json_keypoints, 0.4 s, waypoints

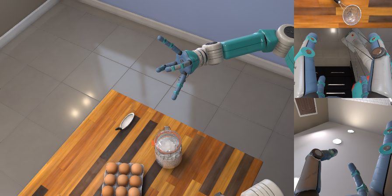R 519 -498 494, 89 36 27, -45 66 60, 36, tips 0 -24 123, 97 0 108, 0 25 123, -97 0 108. L 419 -20 343, 0 0 -100, 0 -100 0, 126, tips 0 73 123, 73 0 123, 0 -73 123, -73 0 123. Camera 655 187 1248, -6 -61 -79, -98 20 -8
{"right": {"points": [412.0, -541.9, 461.8, 531.5, -516.6, 477.2, 506.5, -479.9, 510.7], "thumb": [0.0, -24.5, 123.1], "index": [96.7, 0.0, 108.0], "middle": [0.0, 24.6, 123.3], "ring": [-96.7, 0.0, 108.0]}, "left": {"points": [419.0, -20.5, 462.7, 418.8, -93.5, 342.8, 418.7, 52.6, 342.7], "thumb": [0.0, 72.7, 123.1], "index": [72.8, 0.0, 123.1], "middle": [0.0, -72.8, 123.1], "ring": [-72.8, 0.0, 123.1]}}

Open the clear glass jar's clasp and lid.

{"right": {"points": [417.2, -572.0, 367.5, 537.1, -578.8, 340.0, 535.6, -540.8, 381.0], "thumb": [0.0, -24.8, 123.1], "index": [96.3, 0.0, 107.9], "middle": [0.0, 24.9, 123.4], "ring": [-96.3, 0.0, 107.9]}, "left": {"points": [418.6, -20.6, 463.2, 418.5, -93.7, 343.2, 418.5, 52.4, 343.2]}}
